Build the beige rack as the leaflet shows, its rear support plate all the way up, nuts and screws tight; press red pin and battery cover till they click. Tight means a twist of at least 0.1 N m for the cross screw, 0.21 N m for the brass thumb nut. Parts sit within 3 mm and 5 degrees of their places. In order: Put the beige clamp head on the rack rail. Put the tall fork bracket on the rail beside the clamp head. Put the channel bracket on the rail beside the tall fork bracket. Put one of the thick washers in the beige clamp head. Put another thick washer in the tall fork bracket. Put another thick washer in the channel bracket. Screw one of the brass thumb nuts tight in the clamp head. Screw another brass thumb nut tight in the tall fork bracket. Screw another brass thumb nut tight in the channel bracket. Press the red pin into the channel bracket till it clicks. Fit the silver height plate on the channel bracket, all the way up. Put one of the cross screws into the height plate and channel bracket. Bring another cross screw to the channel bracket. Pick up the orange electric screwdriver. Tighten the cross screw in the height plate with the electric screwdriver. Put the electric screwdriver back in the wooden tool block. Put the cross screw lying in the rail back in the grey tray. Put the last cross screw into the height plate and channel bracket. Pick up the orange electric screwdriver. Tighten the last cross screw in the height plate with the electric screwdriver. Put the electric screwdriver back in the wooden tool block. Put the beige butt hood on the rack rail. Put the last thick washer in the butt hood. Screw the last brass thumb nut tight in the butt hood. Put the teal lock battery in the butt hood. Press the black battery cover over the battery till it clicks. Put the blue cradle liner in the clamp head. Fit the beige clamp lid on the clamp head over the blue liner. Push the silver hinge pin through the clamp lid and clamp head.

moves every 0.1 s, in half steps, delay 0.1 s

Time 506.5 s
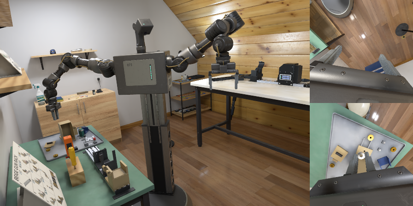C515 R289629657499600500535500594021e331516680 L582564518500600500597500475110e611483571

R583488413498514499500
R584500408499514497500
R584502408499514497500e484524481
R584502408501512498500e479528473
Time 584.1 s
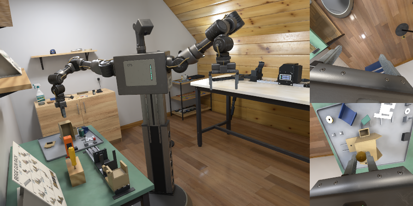C515 R314621640500600501562501422028e337525691 L582564518500600500597500475110e611483571

R579502408498476499500e462530444
R579504408500474500500e455530431
R578508407500474500500
R578514407501474498500
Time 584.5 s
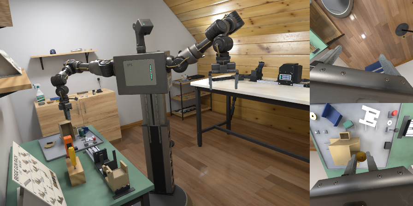C515 R329622623499600500574500433028e330530681 L582564518500600500597500475110e611483571

R578514407501476498500
R579516408498476499500
R579514408498474499500
R578514410500474500500
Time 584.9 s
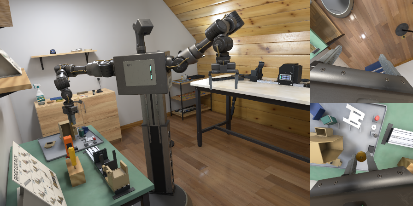C515 R344625605500600500584500446028e320535659 L582564518500600500597500475110e611483571

R578514407500476500500e486536349
R579514408500476500500e498520342
R579514408498476499500e512506341
R577514409500474500500e523488339
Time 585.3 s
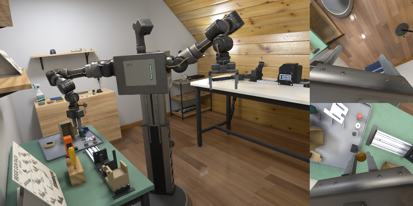C515 R360627587500600500592500461028e318542630 L582564518500600500597500475110e611483571

R578514410501474498500e539478339
R577514409500474500500e551472344
R578512410498476499500e559480360
R578514410498476499500
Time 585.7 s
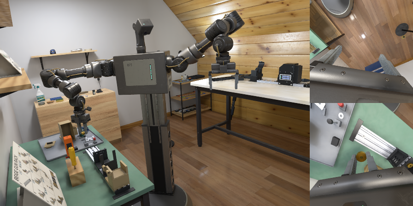C515 R374630570500600500597500477028e324539599 L582564518500600500597500475110e611483571

R578512410500476500500
R578514407500476500500
R577514409498474499500
R578516410498474499500
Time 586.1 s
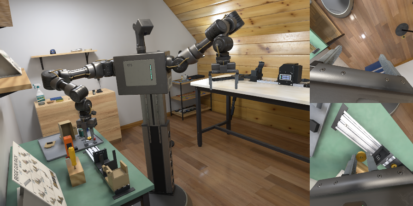C515 R388633554500600500600500491028e337539576 L582564518500600500597500475110e611483571

R578518410498476499500e584512420
R576522413500476500500e588510425
R569534418500478500500
R560546429498480499500
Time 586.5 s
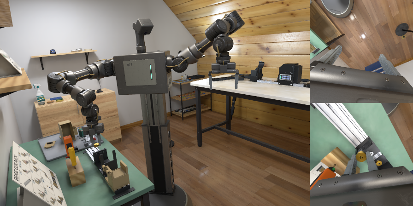C515 R404637535500600501600500510028e353541560 L582564518500600500597500475110e611483571

R545548445497486501500
R529542464497490501500
R516526482
hold
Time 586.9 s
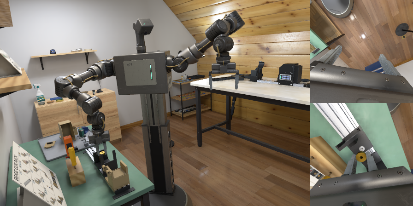C515 R412646525500600500598500519028e366547552 L582564518500600500597500475110e611483571

hold
hold
hold
R498516499
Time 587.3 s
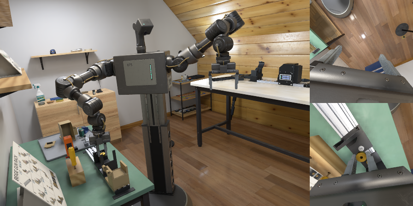C515 R413646524500600500598500519028e367549552 L582564518500600500597500475110e611483571

R498532499
R499546502
R500548500
R500540500
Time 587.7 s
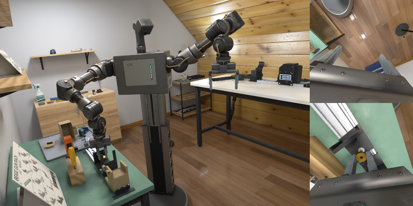C515 R413652524500600500598500519028e368552552 L582564518500600500597500475110e611483571

R500528500
R500518500e505506499
R500516500500502500500
R500510500500516500500
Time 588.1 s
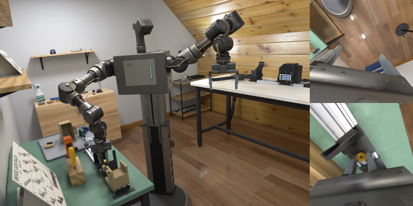C515 R413658524500600500598500519027e369556552 L582564518500600500597500475110e611483571

R500506500500532500500
R500506500500542500504
R500506500500542500500
R500498500500530500500
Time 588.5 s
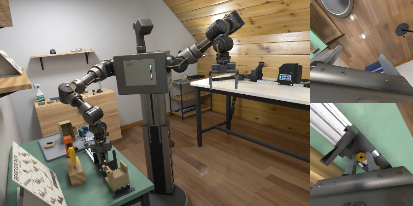C515 R413658524500600500600500499027e369558553 L582564518500600500597500475110e611483571

R500492500
hold
R500490500
hold
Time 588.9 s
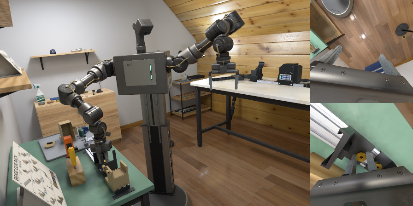C515 R413658524500600500599500489027e368559553 L582564517500600500597500475110e611483571

hold
R500494500500500500510
R500498500500498500508
R499504502500488500500
R499510506500478500500
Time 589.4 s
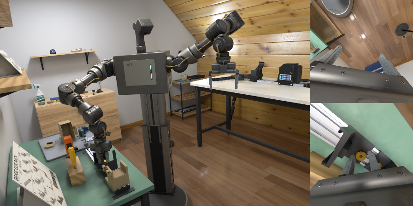C515 R413658524500600500600500490035e368558553 L582564518500600500597500475110e611483571

R493508515500478500500
R487506518500484500500
R489504495500490500500e499492497
R495502469
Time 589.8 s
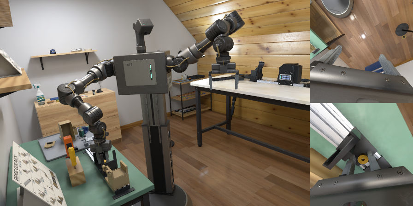C515 R412659526501600500600500503036e367559554 L582564518500600500597500475110e611483571

R507500465
R517500484
R517502518
R507500542
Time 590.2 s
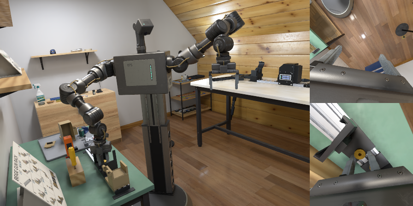C515 R414659522500600500600500505035e371558552 L582564518500600500597500475110e611483571

R489500540
R481500519
R483500482
R495500457
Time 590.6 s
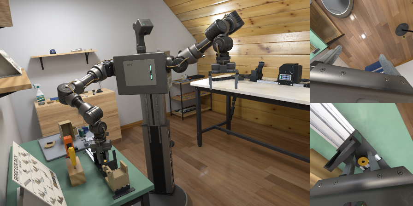C515 R411659527500600500600500505036e367558554 L582564518500600500597500475110e611483571

R509500459
R516500482
R516500519
R505500545e487498506
